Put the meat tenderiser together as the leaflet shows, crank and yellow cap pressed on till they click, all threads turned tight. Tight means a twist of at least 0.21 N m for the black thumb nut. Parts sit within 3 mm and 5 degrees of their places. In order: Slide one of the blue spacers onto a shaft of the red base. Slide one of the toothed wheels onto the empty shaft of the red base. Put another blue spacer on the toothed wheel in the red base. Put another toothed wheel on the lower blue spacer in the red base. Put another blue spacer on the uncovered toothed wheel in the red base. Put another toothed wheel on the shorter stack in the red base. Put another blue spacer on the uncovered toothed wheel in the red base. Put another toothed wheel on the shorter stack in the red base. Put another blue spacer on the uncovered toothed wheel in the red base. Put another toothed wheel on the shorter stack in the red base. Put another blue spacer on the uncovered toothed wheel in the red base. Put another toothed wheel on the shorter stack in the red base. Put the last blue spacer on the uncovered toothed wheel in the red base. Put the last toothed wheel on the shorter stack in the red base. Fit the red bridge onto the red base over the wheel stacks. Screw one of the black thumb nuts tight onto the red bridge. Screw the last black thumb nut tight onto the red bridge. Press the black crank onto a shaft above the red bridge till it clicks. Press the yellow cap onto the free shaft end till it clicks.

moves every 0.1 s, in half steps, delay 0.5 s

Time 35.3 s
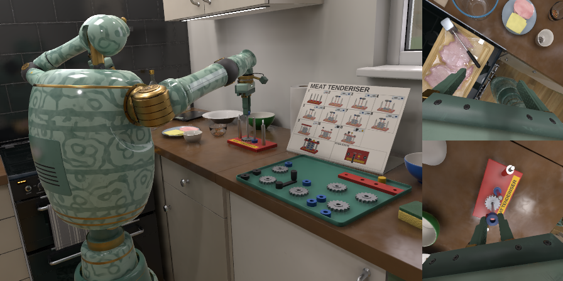C516 R531580621499600501461500408024e507529553 L385547640518596523578500437110e310524629

R498546498
R500528498
R500516500
R500508500
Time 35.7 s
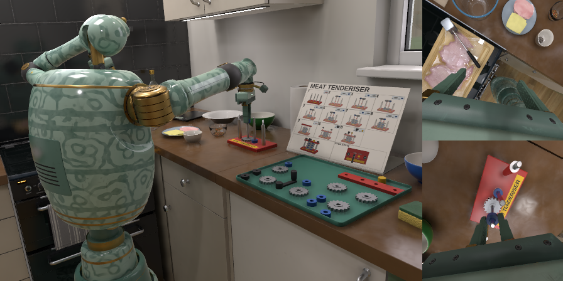C516 R531590621499600500461500408024e509534552 L385547640518596523578500437110e310524629

hold
hold
hold
hold
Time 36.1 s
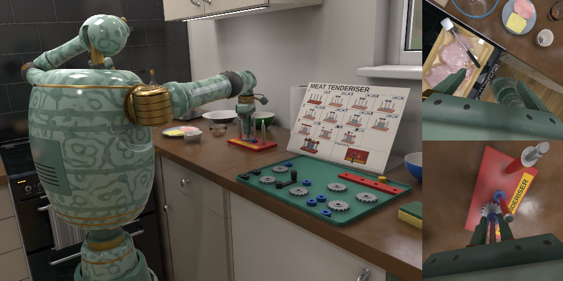C516 R531601621499600500461500408024e510540552 L385547640518596523578500437110e310524629

R500498498500500500510
hold
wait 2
R500492500
R500466500
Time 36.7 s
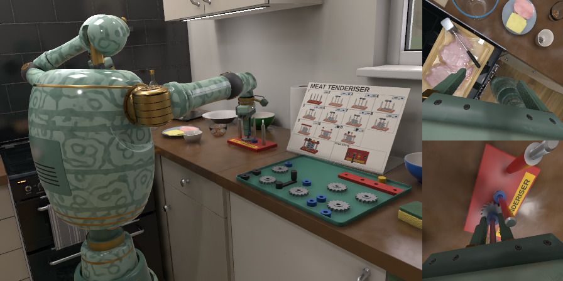C516 R531602621499600501461500408024e510541552 L385547640518596523578500437110e310524629

R500434500
R500410496
R501402490500498500500
R507420459500494500500
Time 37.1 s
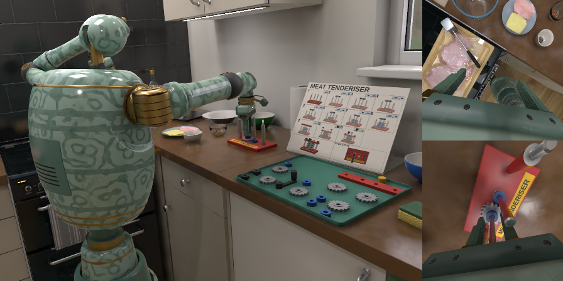C516 R531602621499600500461500408034e510541552 L385547640518596523578500437110e310524629

R515450426500492500500
R521476401500488500500
R520492395498486502533
R520500393498486502500
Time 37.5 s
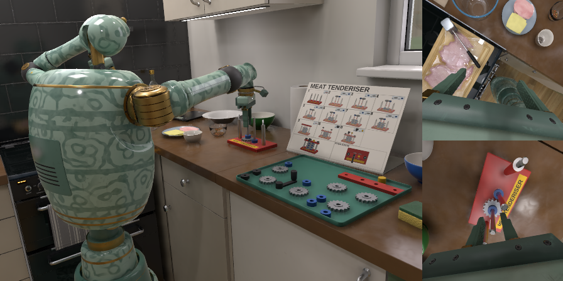C516 R531590620499600501461500408034e509534551 L385547640518596523578500437110e310524629

R520504393498488500500
R520512393498488500500
R520522395498486502500
R518536397498486502500
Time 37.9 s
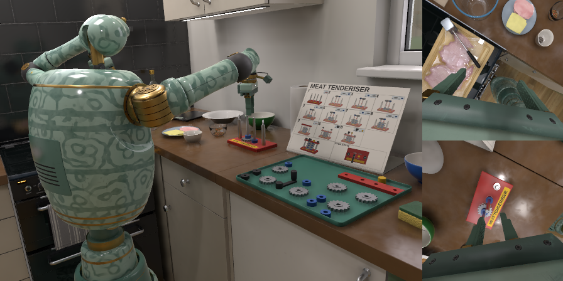C516 R534578607500600501467501406034e519524536 L385547640518596523578500437110e310524629

R519544401498486500500
R519548403498486500500
R519546403500488500500
R517546403500488500500
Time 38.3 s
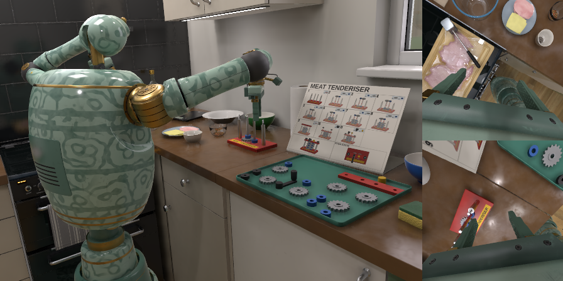C516 R538579585500600501476501403067e528523513 L385547640518596523578500437110e309524629

R517546403498486500500
R519546403498486500500
R518548409498488500500
R512552432500490500500
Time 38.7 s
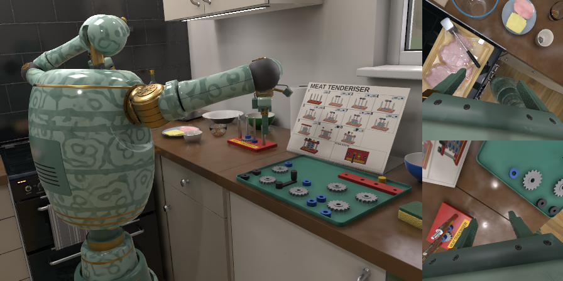C516 R542587564500600501486500401067e530528492 L385547640518596523578500437110e310524629

R507552457500492500500
R502534480
hold
R500500500
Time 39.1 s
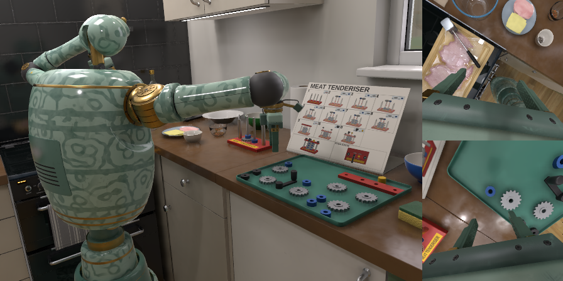C516 R546597543500600501496501400067e528536473 L385547640518596523578500437110e310524629

hold
hold
R500510498
R500520498
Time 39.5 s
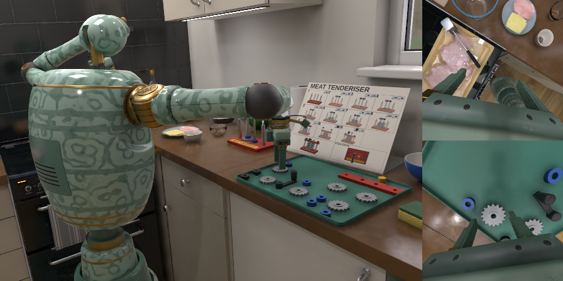C516 R548608532500600501502501400067e525541465 L385546639518596523578500437110e310524629

R500520498
R500514500
R500506500
hold
hold
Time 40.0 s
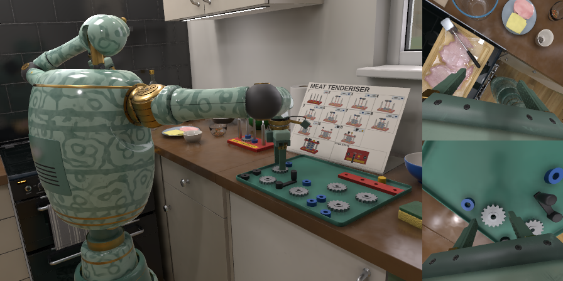C516 R548609532500600500502500400067e525541465 L385546640518596523578500437110e310524629

R500500500500500500484
hold
hold
R498498498500500500494
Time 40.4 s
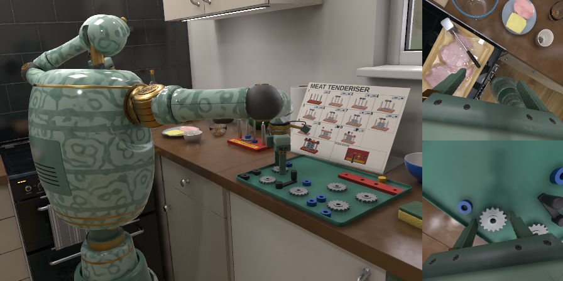C516 R548612532500600500502500400067e526542465 L385547640518596523578500437110e310524629

R498482500
R499454506
R497436525500504500500
R492434555500508500500
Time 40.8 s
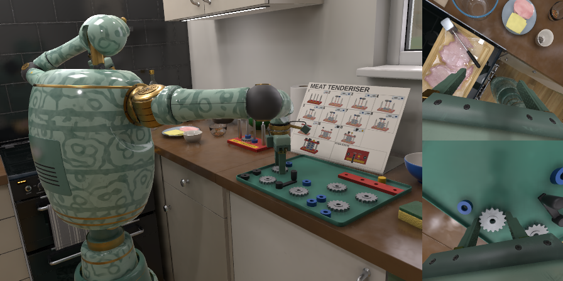C516 R548612532500600500502500400054e526542466 L385547640518596523578500437110e310524629

R489438580500512500500
R487448592498514500500
R485452596500514500500
R485454596502514500500
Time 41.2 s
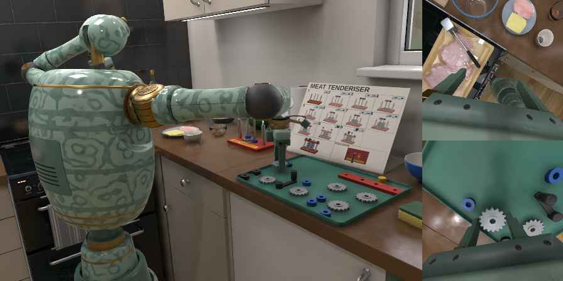C516 R548606533500600501501501400054e525541465 L385546639518596523578501437110e310524629

R485456596502516500500
R485456596500516500500
R485456598500514500500
R485456598502514500500
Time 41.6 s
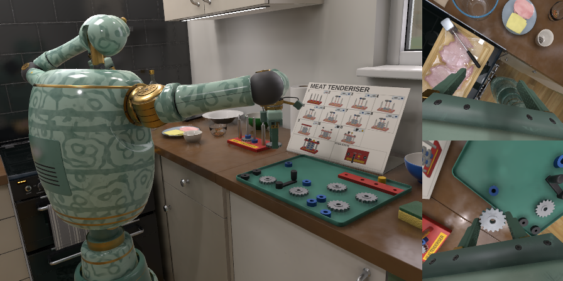C516 R546593550500600499492499400054e529534478 L385547640518596523578501437110e310524629

R487464598502514500500
R486472600502516500500
R486484602502516498500
R484490605502514498500
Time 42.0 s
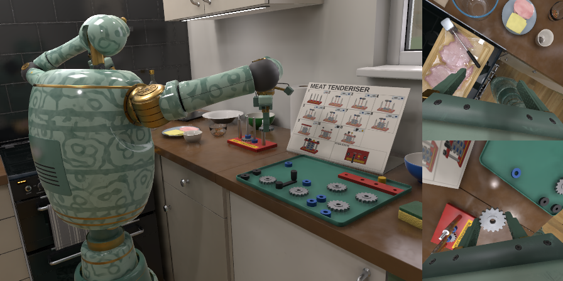C516 R543584571499600499481499402054e531528498 L385546640518596523578501437110e310524629

R487498592502512498500
R490512568502510498500
R496516537
R501508512500502500500
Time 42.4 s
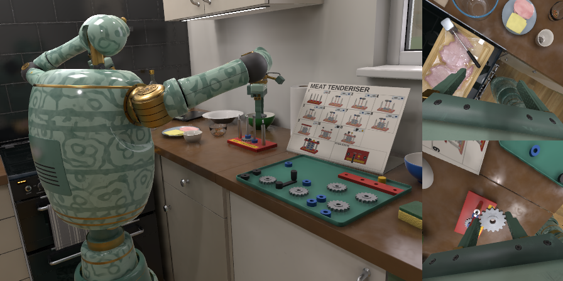C516 R540577593498600500470499405054e526524520 L385546640518596523578501437110e310524629

hold
hold
R500500498
hold
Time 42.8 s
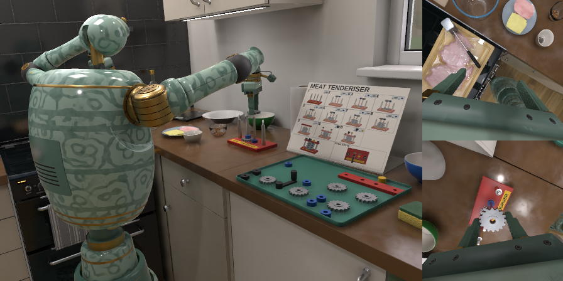C516 R537578611499600500462500408054e516526541 L385547640518596523578501437110e310524629

hold
hold
hold
R500504498
R500508498
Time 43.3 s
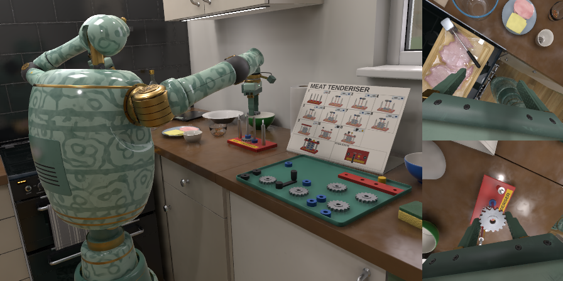C516 R537578611499600500461500408054e515527543 L385547640518596523578500437110e310524629

R500514498
R500522498
R500536498
R498546498
R498560500
R500568500
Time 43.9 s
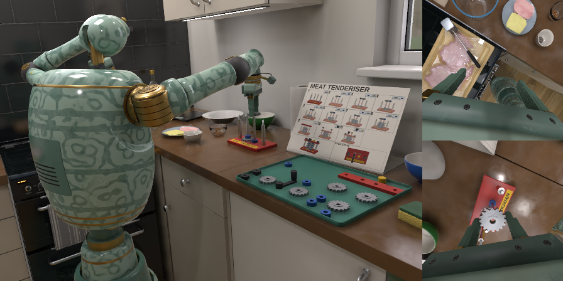C516 R537579611499600500461500408054e515528543 L385547640518596523578500437110e310524629

R500562498502500500500
R498546498
R498530500
R498516500
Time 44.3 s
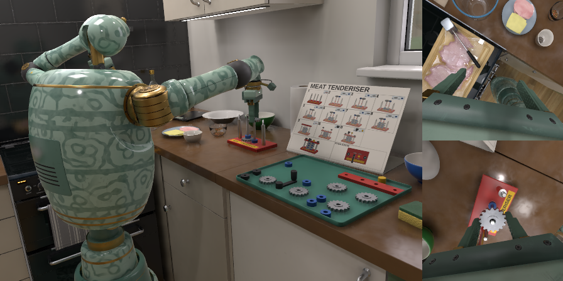C516 R537587611499600500461500408054e516531542 L385547640518596523578500437110e310524629

R498506500
hold
hold
hold
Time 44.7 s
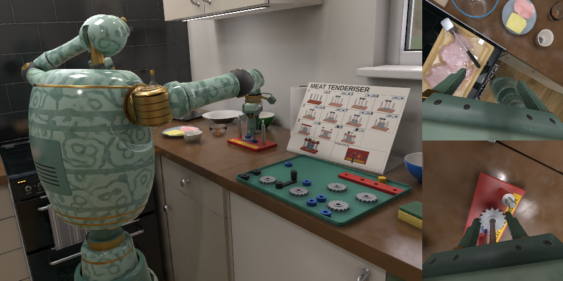C516 R537600611499600501461500408054e518538542 L385547640518596523578500437110e310524629

hold
R500498498500500500510
R500498498500500500509
hold
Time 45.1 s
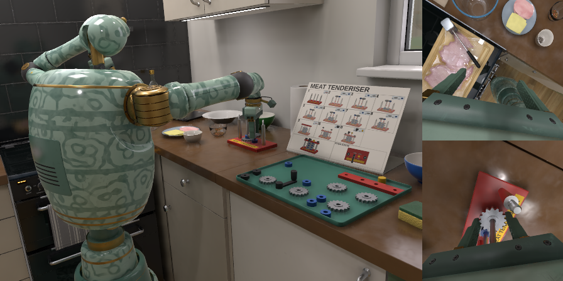C516 R537602611499600501461500408054e518540542 L385547640518596523578500437110e310524629

hold
R500494500
R500464500
R500428498
R502402496
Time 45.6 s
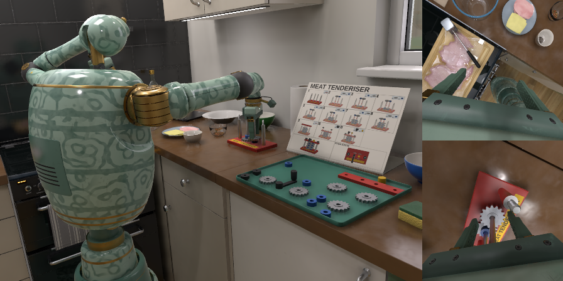C516 R537602611499600501461500408063e518540542 L385547640518596523578500437110e310524629

R504398485
R514426452
R524458417
R532484396
R534498391498500500475
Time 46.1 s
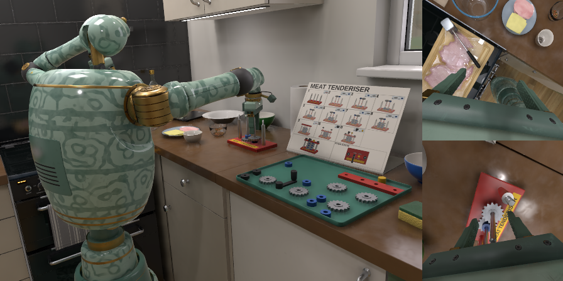C516 R537595611499600501461500408063e518536542 L385547640518596523578500437110e310524629

R532516394
R530530398
R530546400
R529554402
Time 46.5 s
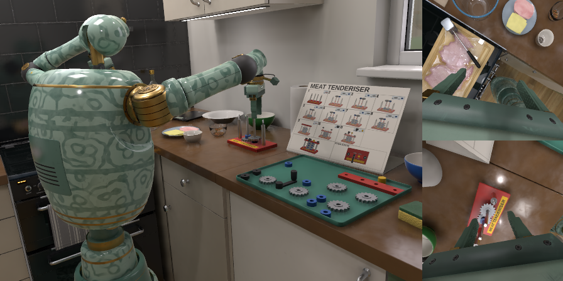C516 R540579602500600501461501408063e522526532 L385547640518596523578500437110e310524629

R527556404
R527556406
R527556406
R526558410
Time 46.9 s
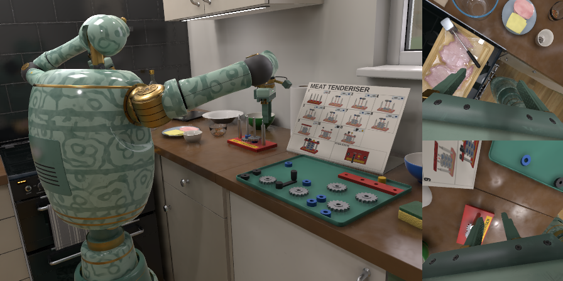C516 R547581580500600501461501408038e529526509 L385547640518596523578500437110e309524629

R520560433
R513558458
R506538479
hold
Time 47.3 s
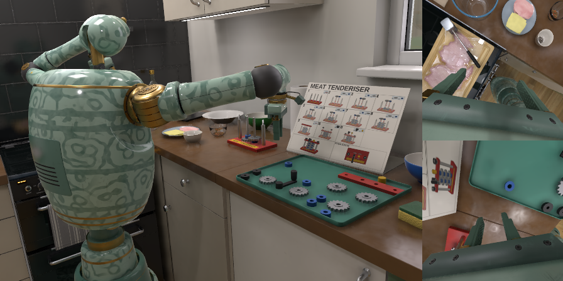C516 R553593559500600501461500408038e531533490 L385547640518596523578500437110e310524629

hold
hold
hold
hold
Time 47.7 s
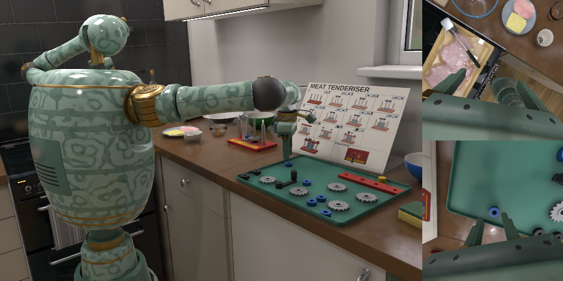C516 R558606544500600500461500408038e530539479 L385546639518596523578500437110e310524629

R498498502
hold
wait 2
R502510498
R502520496
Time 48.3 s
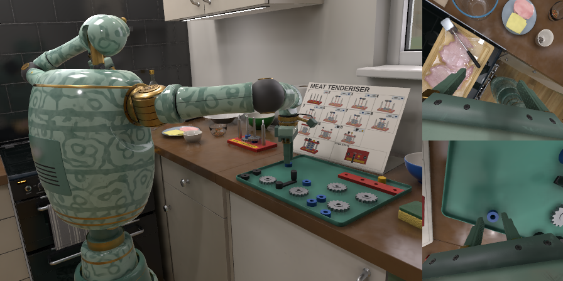C516 R558608544500600500461500408038e530540479 L385547640518596523578500437110e310524629

R500520498
R500514498
R500506500
hold
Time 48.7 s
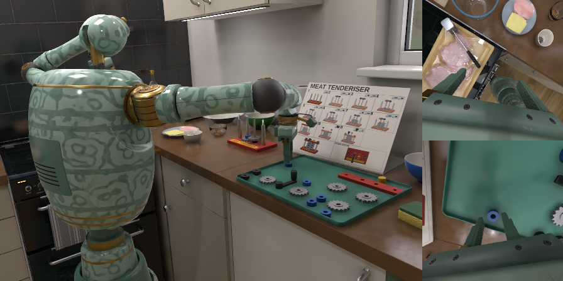C516 R558608544500600500461500408038e530540479 L385547640518596523578500437110e310524629

hold
R500500498500500500483
hold
hold
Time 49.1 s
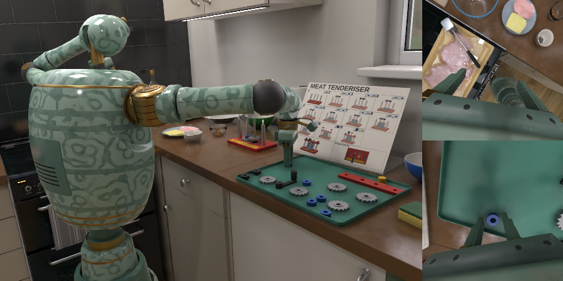C516 R558612544500600500461500408038e530541479 L385547640518596523578500437110e310524629

hold
R498494500
R498468504500500500495
R495440513
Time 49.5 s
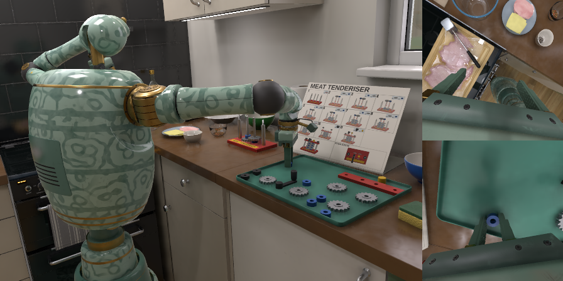C516 R558612544500600500461500408024e530541479 L385547640518596523578500437110e310524629

R487428540
R478430569e509462557
R474438588
R473444594
R471446594
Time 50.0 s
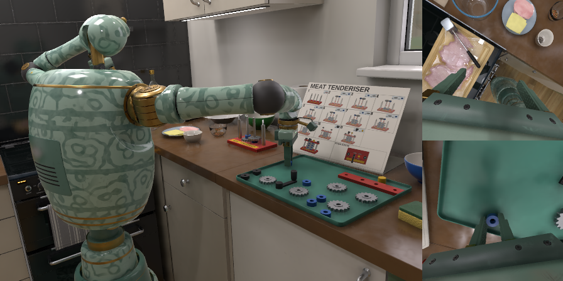C516 R558609544500600500461500408025e530540479 L385547640518596523578501437110e310524629

R471448594
R469448596
R469450596
R469458596
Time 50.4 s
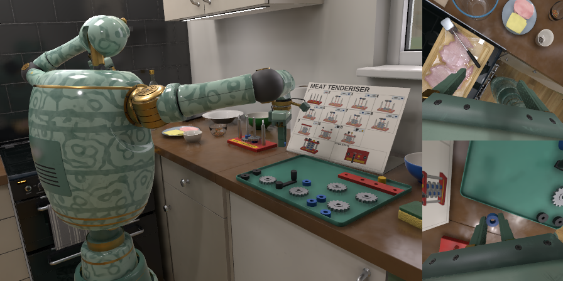C516 R554595557500600500461500408024e531533489 L385547640518596523578501437110e310524629

R467468599
R468480602
R470488600
R475504579
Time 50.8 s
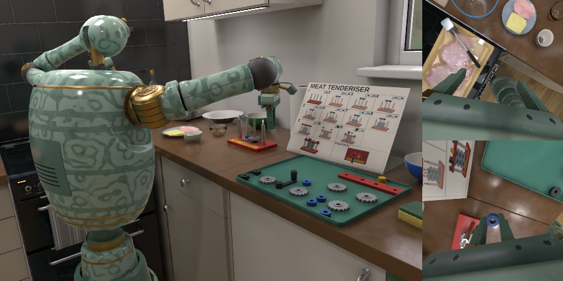C516 R548584577499600500461500408024e529527508 L385546640518596523578501437110e310524629

R484516554
R493514525
R499504506502500500500
R500500498
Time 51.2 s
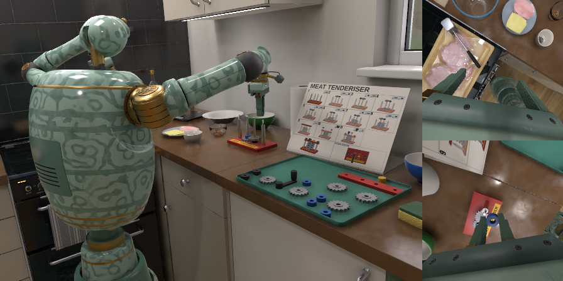C516 R541576599499600500461499408024e522524530 L385546640518596523578501437110e310524629

hold
hold
R500504498
R500510498
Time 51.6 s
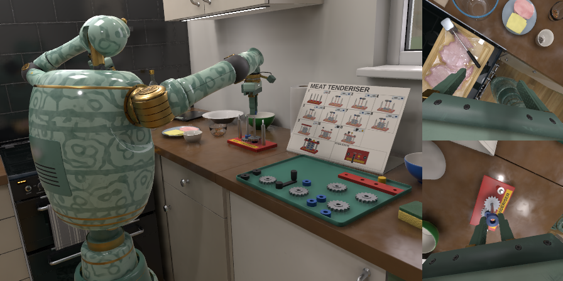C516 R537578611499600500461499408024e514526543 L385547640518596523578501437110e310524629

R500518498
R500522498
R500534498
R500546500
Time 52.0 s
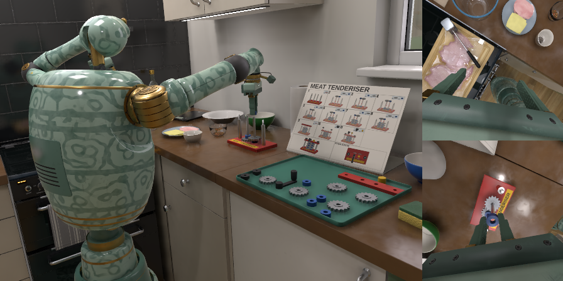C516 R537578611499600500461500408024e515527543 L385547640518596523578500437110e310524629

R500562500
R498570500
R498562498
R500546498
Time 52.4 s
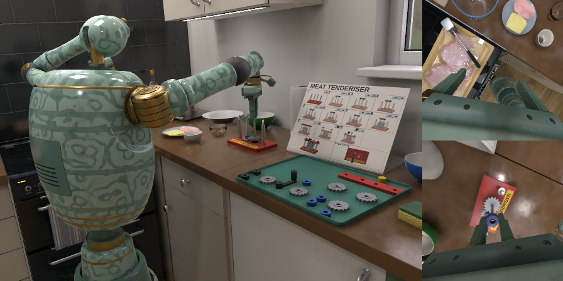C516 R537582611499600500461500408025e516528542 L385547640518596523578500437110e310524629

R500528498
R500516500
hold
hold
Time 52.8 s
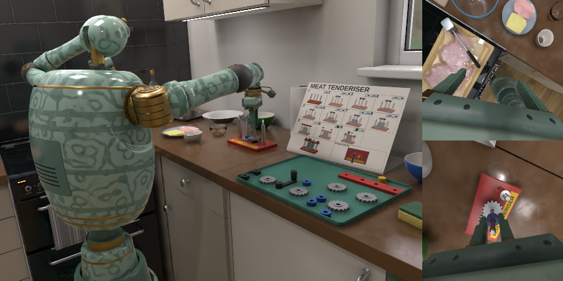C516 R537595611499600500461500408025e517535542 L385547640518596523578500437110e310524629

R500498498
hold
R500500500500500500510
hold
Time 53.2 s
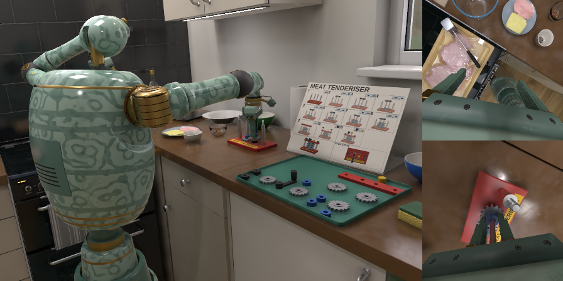C516 R537602611499600500461500408024e518539542 L385546640518596523578500437110e310524629

hold
R500498498
R500492498
R500462498
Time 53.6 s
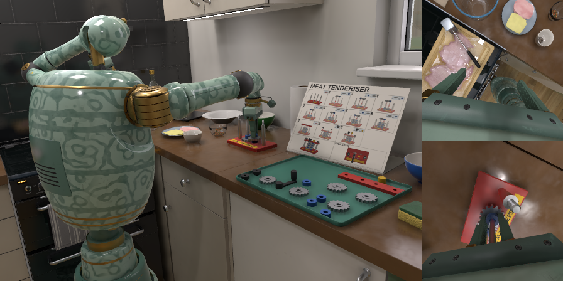C516 R537602611499600500461500408024e518539542 L385547640518596523578500437110e310524629

R500428498
R499402494
R498398484
R498424450
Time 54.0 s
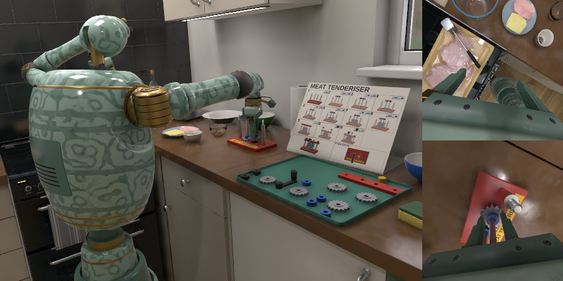C516 R537602611499600500461500408034e518539542 L385547640518596523578500437110e310524629

R498458412500502500500
R499484389
R498498383500502502533
R496512384498502502500
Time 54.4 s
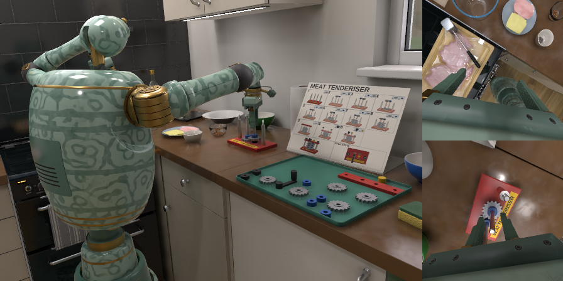C516 R537589611499600501461500408034e517532541 L385547640518596523578500437110e310524629

R495522388
R495528388498502500500
R497534388498504500500
R497536388
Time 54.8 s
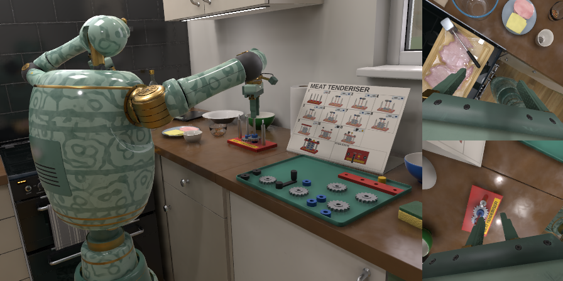C516 R537578595500600501460501408034e525524524 L385547640518596523578500437110e310525629

R497536388498502502500
R497536388498502502500
R497536390
R495536390498502500500
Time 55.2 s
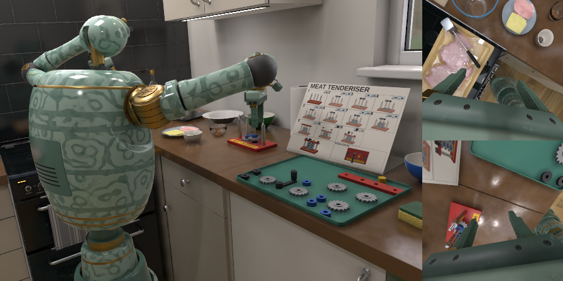C516 R536582571500600501459501409067e530526499 L385547640518596523578500437110e310525629

R495534390498504500500
R497536390
R498538394498502500500
R498546416
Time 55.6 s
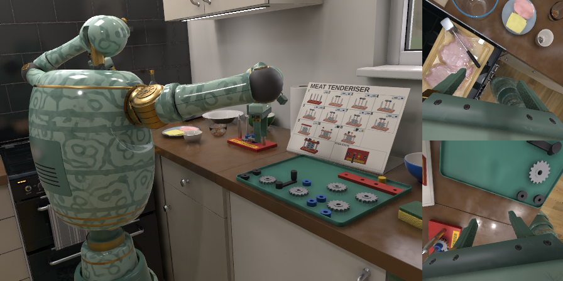C516 R535589547500600501458501409067e528533475 L385547640518596523578500437110e310525629

R497550442
R499534472
R501512490
R500502498
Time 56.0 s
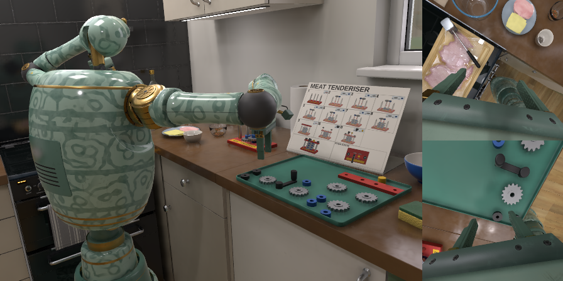C516 R535597524500600501456501410067e519545453 L385547640518596523578500437110e310524629

hold
R500502500
R500518500
R498532500
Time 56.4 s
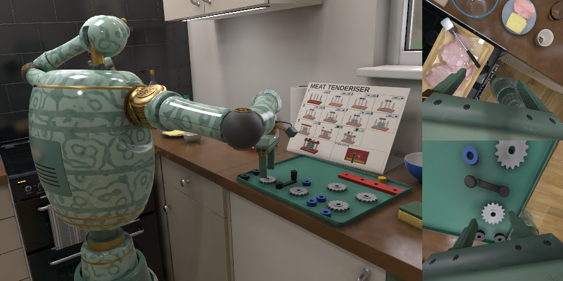C516 R534606511500600501456500410067e510552443 L385546639518596523578500437110e310524629

R498528498500502500500
R500516498
R500506500
hold
